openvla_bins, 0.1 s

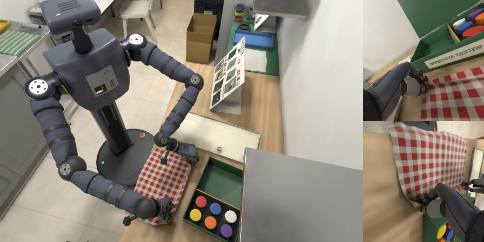R -52 424 900, 51 77 38, -11 -38 92, 0, tips 15 43 124, 26 50 126, 6 48 126, -10 43 56, -22 42 51. L 57 214 1055, 25 66 71, -96 9 25, 0, tips 16 -41 125, 25 -51 125, 7 -49 125, -10 -43 56, -22 -41 51. Base. Camera 1002, 0 -59 -81

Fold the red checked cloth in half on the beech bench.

131 129 128 128 128 128 1 128 128 128 128 128 128 128 128 128 128 128 128 128 128 128 131 129 128 128 128 128 0 128 128 128 128 128 128 128 128 128 128 128 128 128 128 128 128 128 128
